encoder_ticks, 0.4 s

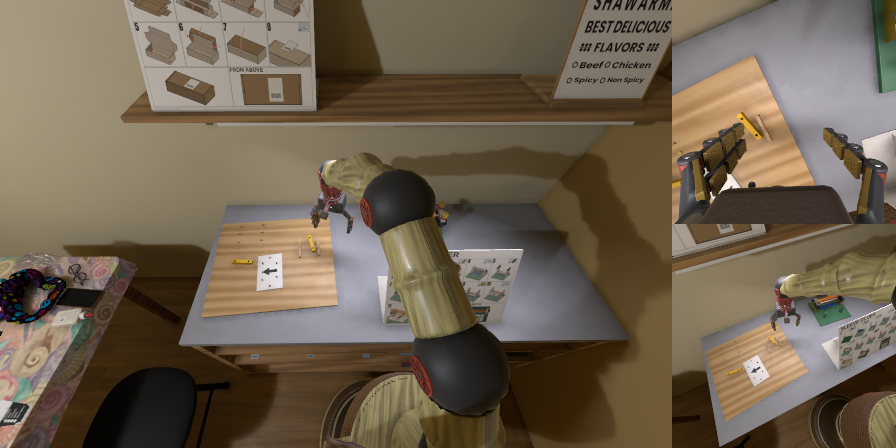R joints -31 34 24 70 0 51 35, 632 357 142, 1 0 -100, -7 -100 0, 118. Torso joints 268. Base. Camera 53 213 932, 60 13 -79, 22 -98 0
1699,2438,2319,2843,2045,2629,2446,118,268,0,0,2048

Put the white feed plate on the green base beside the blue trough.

1603,2441,2338,2858,2047,2592,2437,118,268,0,0,2048
